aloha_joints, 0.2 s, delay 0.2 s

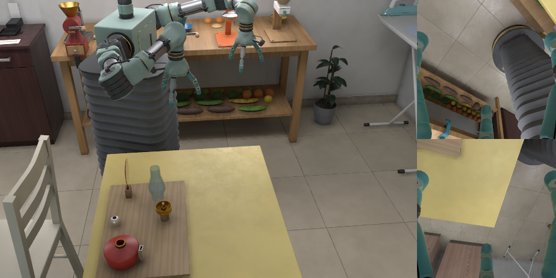R joints 104 64 -76 128 -120 136 106, 350 -302 352, 0 -1 -100, -1 100 -1, 142, tips 0 -82 147, 71 41 147, -71 41 147. L joints 105 21 -92 83 -115 117 -66, 537 84 336, 0 0 -100, 0 -100 0, 142, tips 0 82 147, 71 -41 147, -71 -41 147. Torso joints 426. Base. Camera 822 -1618 1107, -21 79 -57, 97 25 -1
[1.837, 0.359, -1.604, 1.453, -2.015, 2.039, -1.152, 1.00, 0.000, 0.082, 0.147, 0.071, -0.041, 0.147, -0.071, -0.041, 0.147, 1.808, 1.124, -1.330, 2.236, -2.088, 2.368, 1.846, 1.00, 0.000, -0.082, 0.147, 0.071, 0.041, 0.147, -0.071, 0.041, 0.147, 0.426, 0.000, 0.000, 0.000]

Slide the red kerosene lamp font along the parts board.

[1.837, 0.360, -1.604, 1.453, -2.015, 2.038, -1.154, 1.00, 0.000, 0.082, 0.147, 0.071, -0.041, 0.147, -0.071, -0.041, 0.147, 1.794, 1.390, -1.456, 2.219, -2.228, 2.318, 1.473, 1.00, 0.000, -0.082, 0.147, 0.071, 0.041, 0.147, -0.071, 0.041, 0.147, 0.426, 0.000, 0.000, 0.000]
